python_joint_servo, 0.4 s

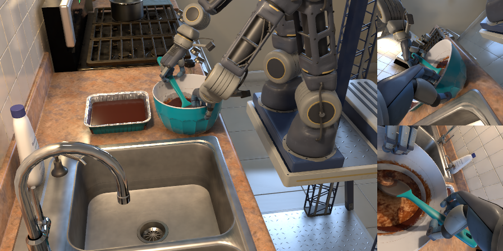R joints 54 2 50 131 42 21 -74, 593 -113 1040, 2 -11 -99, 84 53 -5, 23, tips 14 15 90, 14 64 91, 5 37 62, -8 33 55. L joints -12 8 -26 135 62 59 -135, 518 65 1014, 4 -14 -99, -21 97 -15, 21, tips 13 -23 104, 18 -57 105, 3 -56 105, -10 -57 102. Torso joints 523. Camera 711 1088 1654, -12 -83 -55, -99 14 0
right.servo_j([0.943, 0.037, 0.881, 2.286, 0.725, 0.368, -1.296])
right.gripper.move(0.023)
right.move_thumb(0.014, 0.015, 0.090)
right.move_index(0.014, 0.064, 0.091)
right.move_middle(0.005, 0.037, 0.062)
right.move_ring(-0.008, 0.033, 0.055)
left.servo_j([-0.216, 0.135, -0.446, 2.363, 1.080, 1.023, -2.353])
left.gripper.move(0.021)
left.move_thumb(0.013, -0.023, 0.104)
left.move_index(0.018, -0.057, 0.105)
left.move_middle(0.003, -0.056, 0.105)
left.move_ring(-0.010, -0.057, 0.102)
torso.move(0.523)

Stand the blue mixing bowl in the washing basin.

right.servo_j([0.984, -0.072, 0.804, 2.144, 0.693, 0.611, -1.221])
right.move_middle(0.005, 0.036, 0.062)
left.servo_j([-0.220, 0.131, -0.444, 2.374, 1.102, 0.988, -2.333])
left.gripper.move(0.012)
left.move_thumb(0.013, -0.027, 0.104)
left.move_index(0.018, -0.051, 0.105)
left.move_middle(0.003, -0.050, 0.105)
left.move_ring(-0.010, -0.051, 0.102)
